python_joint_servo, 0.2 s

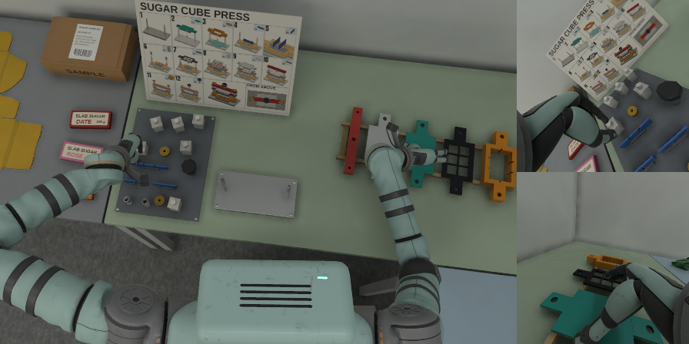R joints 25 25 -14 87 111 116 -90, 536 -413 47, 56 -30 -77, -28 -95 16, 81, tips 12 -16 100, 18 94 101, 3 95 102. L joints 52 91 -68 121 60 -49 75, 456 342 120, 0 0 -100, -100 8 0, 6, tips 13 -26 104, 13 -53 105, 5 -36 62. Torso joints 263. Base. Camera 83 21 1234, 29 1 -96, 4 -100 0
right.servo_j([0.441, 0.431, -0.243, 1.514, 1.936, 2.021, -1.577])
right.gripper.move(0.081)
right.move_thumb(0.012, -0.016, 0.100)
right.move_index(0.018, 0.094, 0.101)
right.move_middle(0.003, 0.095, 0.102)
left.servo_j([0.912, 1.589, -1.183, 2.109, 1.045, -0.863, 1.300])
left.gripper.move(0.006)
left.move_thumb(0.013, -0.026, 0.104)
left.move_index(0.013, -0.053, 0.105)
left.move_middle(0.005, -0.036, 0.062)
torso.move(0.263)
base.move(0.000, 0.000, 0.000)

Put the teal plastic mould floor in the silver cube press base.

right.servo_j([0.439, 0.426, -0.246, 1.499, 1.940, 2.004, -1.557])
left.gripper.move(0.007)
left.move_thumb(0.012, -0.025, 0.104)
left.move_middle(0.005, -0.036, 0.063)
